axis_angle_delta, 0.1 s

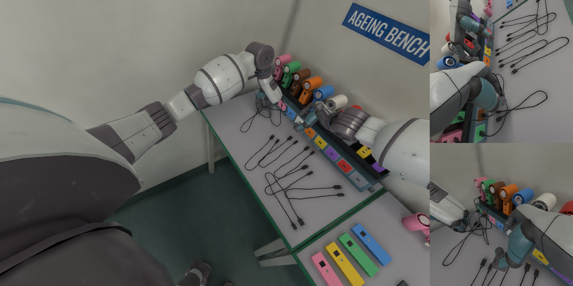R 747 31 141, 1 53 -85, 100 1 2, 32, tips 23 22 137, 24 95 139, 9 54 93. L 761 200 127, 20 26 -94, -5 97 25, 0, tips 21 -48 152, 24 -71 154, 9 -56 79. Base. Camera 107 39 743, 48 31 -82, 54 -84 0

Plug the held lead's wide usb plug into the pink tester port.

right position: 0.0 -0.4 -0.4; rotation: -0.95 0.28 0.15 2.2; gripper: 3.3; thumb: 0.0 0.0 0.0; index: 0.0 -0.1 0.0; middle: 0.0 0.0 0.0
left position: -0.9 0.2 1.5; rotation: 0.50 -0.47 -0.73 18.5; thumb: 0.1 -1.4 -0.5; index: 0.2 1.4 -0.5; middle: 0.0 0.0 0.0
base: 0.0 0.0 0.0
